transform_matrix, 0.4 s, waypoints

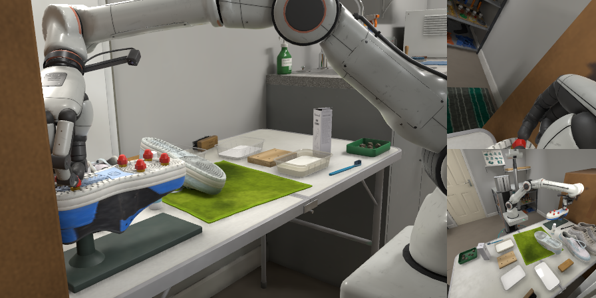R 502 453 856, -9 8 -99, -70 70 12, 2, tips 24 48 154, 26 81 157, 9 62 100, -14 57 89, -30 56 80. Base. Camera -112 767 1072, 66 -71 -24, -74 -67 -3
matrix: -0.708 -0.700 -0.095 0.502 -0.706 0.704 0.076 0.453 0.014 0.120 -0.993 0.856; gripper: 0.002; thumb: 0.024 0.048 0.154; index: 0.026 0.081 0.157; middle: 0.009 0.062 0.100; ring: -0.014 0.057 0.089; little: -0.030 0.056 0.080
base: 0.000 0.000 0.000

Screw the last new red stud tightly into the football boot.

matrix: -0.980 -0.196 -0.027 0.504 -0.197 0.974 0.111 0.452 0.005 0.114 -0.993 0.856; gripper: 0.000; thumb: 0.025 0.055 0.152; index: 0.027 0.073 0.154; middle: 0.009 0.062 0.095; ring: -0.015 0.059 0.084; little: -0.030 0.057 0.076
